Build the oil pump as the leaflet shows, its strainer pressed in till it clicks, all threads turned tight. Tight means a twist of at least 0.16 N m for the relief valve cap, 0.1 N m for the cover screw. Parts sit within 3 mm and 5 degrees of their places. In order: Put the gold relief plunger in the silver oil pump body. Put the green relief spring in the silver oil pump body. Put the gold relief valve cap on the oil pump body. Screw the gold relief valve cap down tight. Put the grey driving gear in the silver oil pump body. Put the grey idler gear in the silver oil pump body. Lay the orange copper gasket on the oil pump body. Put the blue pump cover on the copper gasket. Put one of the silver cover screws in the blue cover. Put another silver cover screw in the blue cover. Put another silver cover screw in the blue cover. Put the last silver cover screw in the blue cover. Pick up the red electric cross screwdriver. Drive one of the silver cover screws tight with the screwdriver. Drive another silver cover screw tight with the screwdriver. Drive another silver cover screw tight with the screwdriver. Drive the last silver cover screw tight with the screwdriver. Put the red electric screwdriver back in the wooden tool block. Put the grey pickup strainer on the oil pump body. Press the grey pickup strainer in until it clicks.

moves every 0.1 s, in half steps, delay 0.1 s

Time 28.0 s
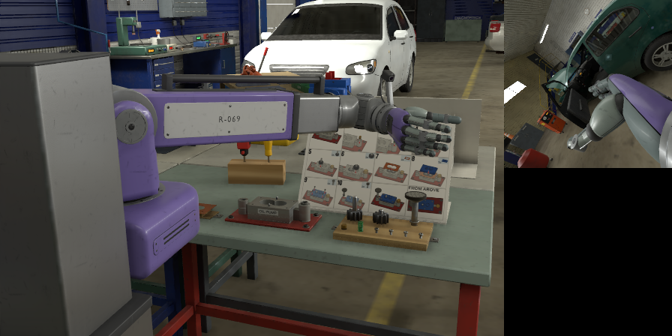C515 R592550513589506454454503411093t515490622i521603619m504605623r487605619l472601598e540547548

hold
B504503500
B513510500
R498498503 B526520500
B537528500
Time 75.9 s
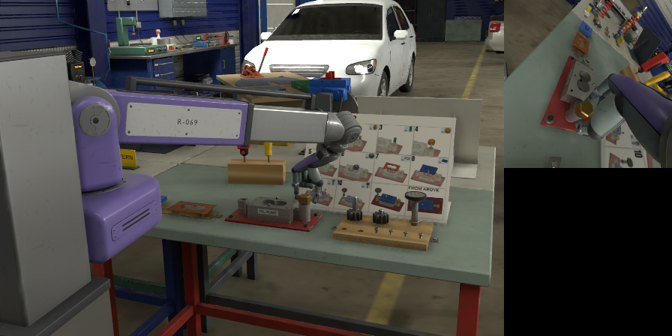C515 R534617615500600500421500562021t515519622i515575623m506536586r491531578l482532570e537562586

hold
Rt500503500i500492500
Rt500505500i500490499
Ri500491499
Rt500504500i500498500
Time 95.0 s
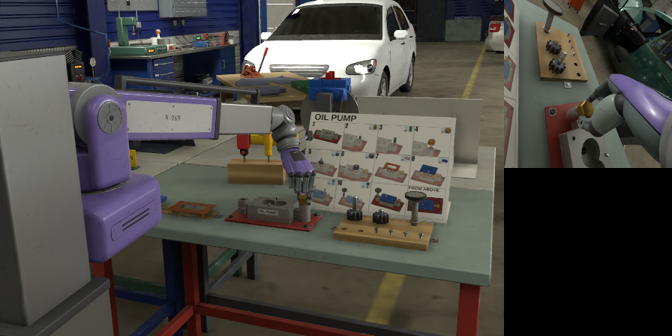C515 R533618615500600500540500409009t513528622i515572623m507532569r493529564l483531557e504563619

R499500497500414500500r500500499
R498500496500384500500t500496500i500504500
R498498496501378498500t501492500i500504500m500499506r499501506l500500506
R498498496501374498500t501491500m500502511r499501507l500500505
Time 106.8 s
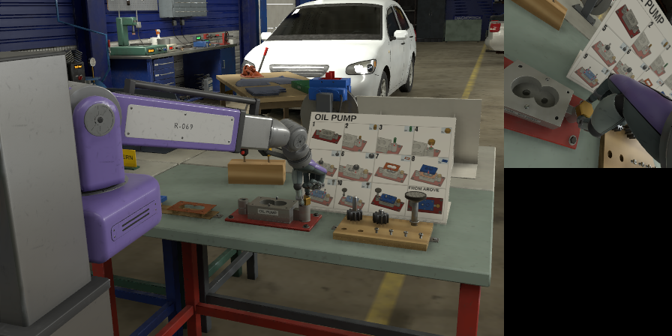C515 R533618615500600500556500583007t515528622i515568623m507532572r492529566l483531557e503562573

R498498499500536500500t501509497
R498498499500534500500
R498498499500534500500t502512497i502489498
R498498499500536500500t502514496i502487498
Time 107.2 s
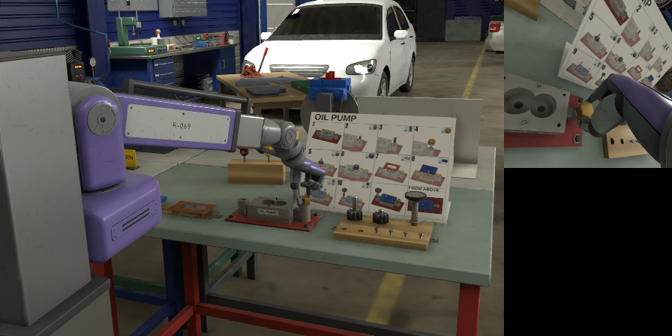C515 R533618615500600500573500568008t514527622i515568623m507533570r492529565l483531557e498562576

R500498500500536500500t502515495i502485497
R500498500498536499500t503516495i502482496
R500498500498534499500t503517494i502482496r500500498
R498498499500536500500t504519494i503480496
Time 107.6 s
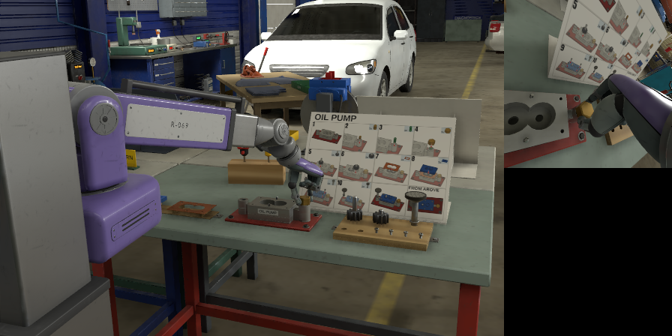C515 R533618615500600500587500550008t514527622i515568623m507533570r492529565l483531557e494562580

R497498501500560500500t503519494i503482496m500500499
R499498502500592500500t503514496i502486498
R499498502500616500500t503516495i502484497
R499498502500628500500t504518494i502482496
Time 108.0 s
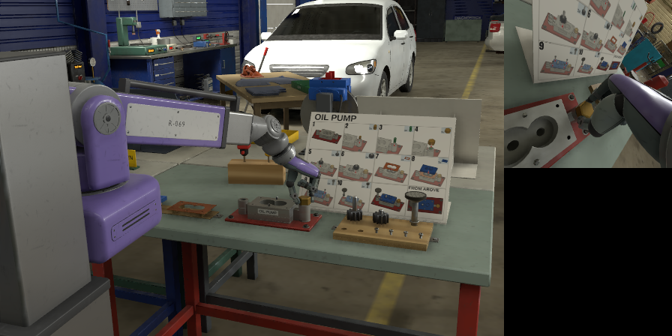C515 R533618615499600500599501514008t514527622i516568623m507533570r492529564l483531557e491562588

R499498502498630499500t504520493i502481495
R501498503497628501500
R501498503497596501500
R501496503499552502500i503481496
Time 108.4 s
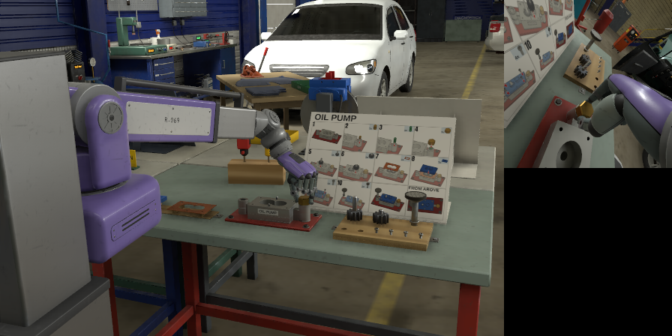C515 R533618615500600501578500437007t514528622i515568623m507533570r492529564l483531557e495563609

hold
hold
R500498500
Rt504512497i502486498r500500499
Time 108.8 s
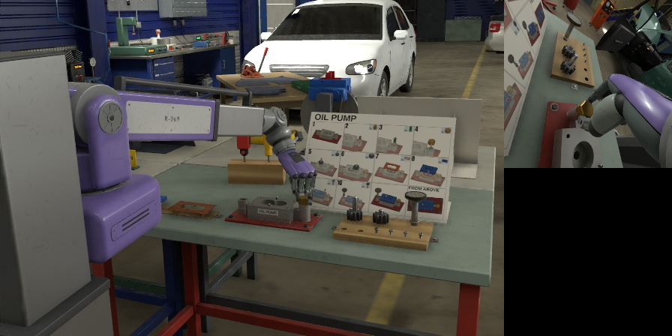C515 R533618615500600500561500421007t514528622i515568623m507532570r492529564l483531557e499563614

R500496500t501503500i500497500r500500499l501500500
Rt500499500i500501500r499500500l499500500
Rr499500500l499500500
R500498500499488502500t500500499i500501500r500500499l500500501
R500500500500452500500t500499500i500501500r501500500l501500500
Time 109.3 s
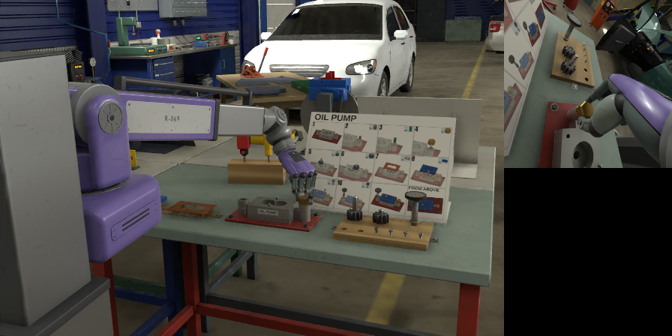C515 R533618615500600500561500421010t513526622i515570623m507533570r492528564l482531556e499563615

R499500497500412500500t500496500i500504500
R498500496502390501500t501493500i500507500m500501507r500500503l500500502
R498498496500384500500i500505500m500501506r499502506l500499506
R498498496500384500500i500502500m500502511r499501508l500500510
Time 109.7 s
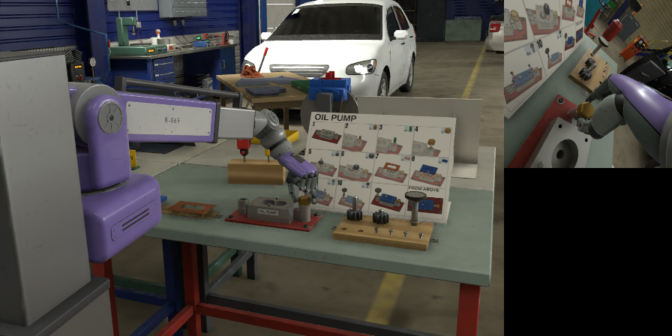C515 R533618615499600500593501464017t514522622i515575623m507533573r492529566l483531557e493563604

R499498494503384499500t501499500m500502506l500500508
R501498496503386499500m499503505r500501503l500502507
R501498496503386499500m499501503r500501503l500501505
R502498497503390499500m500501503r500501503l500502505
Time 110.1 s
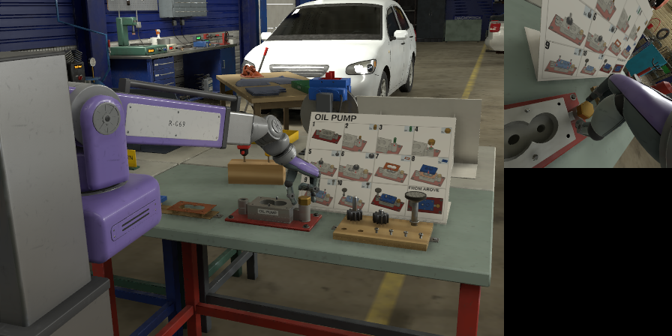C515 R533618615499600499593501538021t515520622i515576623m506536581r492530574l482531566e492562585

R502498497503392499500r499501503l500501502
R504496498503390499500m500501503l500501502
R503496499502386501500
R504496501503384502500
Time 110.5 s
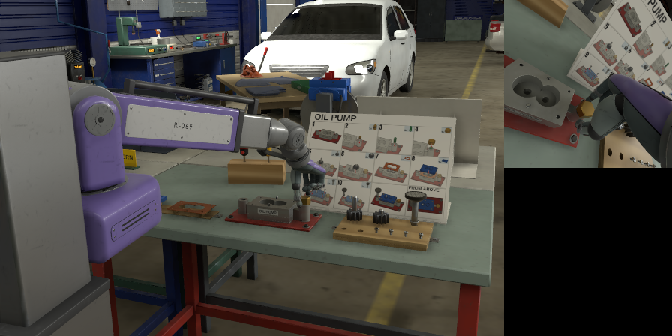C515 R533618614500600498546502589021t515520622i515576623m507536584r491532578l482532570e503562574

R503498499503384502500m500500502
R503498499503384502500
R502498501503384502500
R502496501501382503500
